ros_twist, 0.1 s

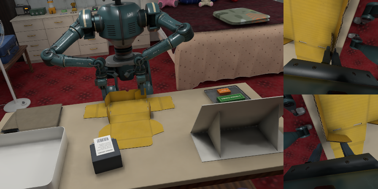R 346 -156 850, 13 -1 -99, 99 -4 13, 58. L 355 74 845, 12 0 -99, -99 4 -12, 6. Base. Camera 1644 -44 1593, -86 8 -51, 13 99 -8

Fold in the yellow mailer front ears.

right_twist: {linear: {x: 0.027, y: 0.075, z: 0.002}, angular: {x: 0.02, y: -0.01, z: -0.01}}
right_gripper: {position: 0.054}
left_twist: {linear: {x: 0.000, y: 0.000, z: 0.000}, angular: {x: 0.00, y: 0.00, z: 0.00}}
left_gripper: {position: 0.000}
cmd_vel: {linear: {x: 0.000, y: 0.000}, angular: {z: 0.00}}
